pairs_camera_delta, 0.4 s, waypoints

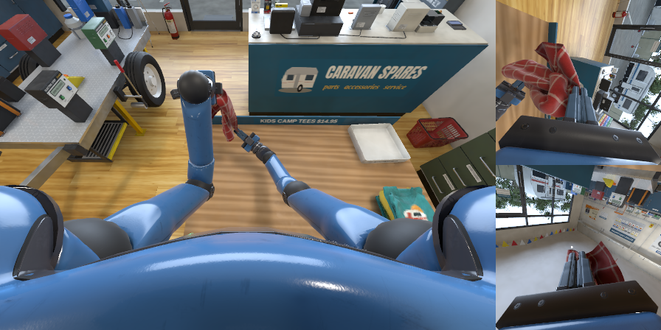R -58 -180 875, -75 -65 11, -65 76 6, 6. L -127 -278 603, 0 -41 91, 0 -91 -41, 2. Base. Head 0 62. Camera 873, 0 -47 -88

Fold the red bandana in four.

R: position x=+0 y=+0 z=-1 grip=-1 | L: position x=+0 y=+0 z=+0 grip=+3 | base forward=+0 left=+0 turn_left=+0.0
